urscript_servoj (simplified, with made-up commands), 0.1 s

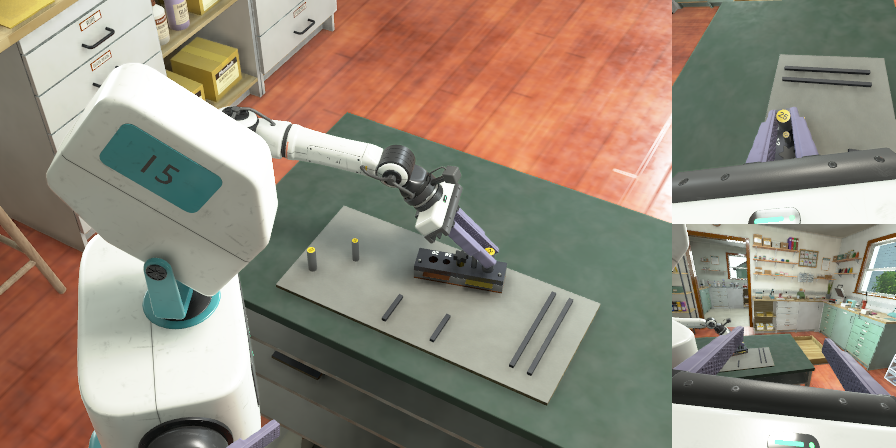R joints -4 52 112 142 -41 94 23, 191 -297 466, 84 54 -7, 53 -84 -8, 128. L joints 62 66 -72 94 -100 39 -2, 613 322 83, 62 -32 -72, -46 -89 0, 21. Torso joints 347. Base. Camera 161 -837 1363, 10 71 -70, 98 -19 -5
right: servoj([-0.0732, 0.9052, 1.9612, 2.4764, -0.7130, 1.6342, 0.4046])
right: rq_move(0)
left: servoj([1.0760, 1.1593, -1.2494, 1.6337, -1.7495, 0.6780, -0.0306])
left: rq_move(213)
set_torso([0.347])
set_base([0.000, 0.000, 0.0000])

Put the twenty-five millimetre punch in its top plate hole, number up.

left: servoj([1.0662, 1.1573, -1.2517, 1.6311, -1.7554, 0.6659, -0.0295])
left: rq_move(225)
set_base([0.000, 0.000, -0.0003])
